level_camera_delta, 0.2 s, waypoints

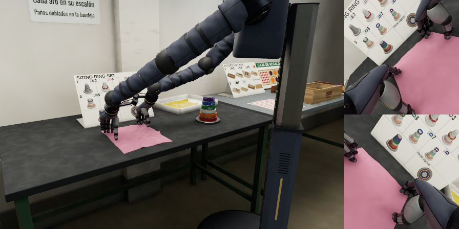R -151 435 1302, 8 100 -6, -66 9 75, 58, tips 15 11 124, 21 83 126, 4 85 125, -13 84 121, -27 86 109. L -282 437 1147, -1 100 -3, 43 -3 -90, 96, tips 15 12 123, 21 -105 125, 4 -109 125, -13 -107 122, -28 -102 104. Base. Camera 453, 0 28 96, 100 -1 0

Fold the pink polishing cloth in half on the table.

R498505507500500499507t500501499i500509500m500503500r500500500l500500500 L497502504499500499500t500500500i500499500m500496499r500500500l499498498
